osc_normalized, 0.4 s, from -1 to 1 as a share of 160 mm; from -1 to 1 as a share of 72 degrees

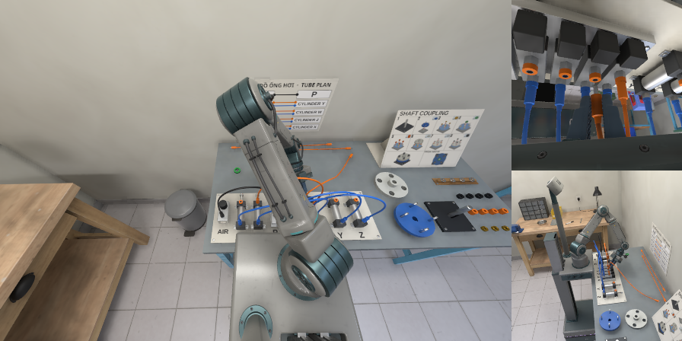R 326 -49 112, -63 -30 -71, 44 -90 -1, 12. Base. Head 0 54. Camera -4 150 759, 58 0 -81, 0 -100 0

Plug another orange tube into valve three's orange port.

[-0.040, -0.020, -0.011, 0.000, 0.000, 0.000, 0.99, 0.000, 0.000, 0.000, 0.000, 0.000]
